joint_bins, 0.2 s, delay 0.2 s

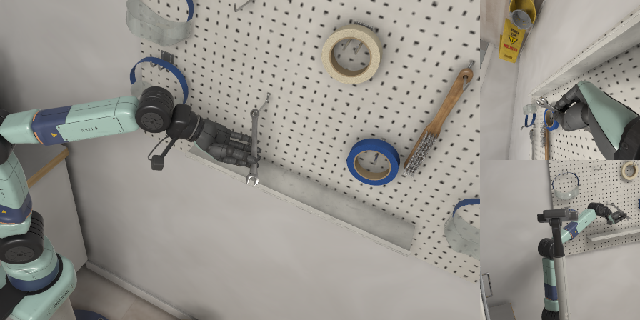R joints 47 3 -18 68 -1 45 -142, 251 -551 1400, 6 -99 9, 54 -5 -84, 0, tips 16 39 123, 21 52 126, 4 52 124, -12 49 121, -27 50 108. Camera -394 -735 2064, 67 22 -71, 43 -89 13

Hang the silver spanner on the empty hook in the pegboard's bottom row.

127 126 129 135 134 118 140 0 128 128 128 128 128 128 128 128 128 128 128 128 128 128 128
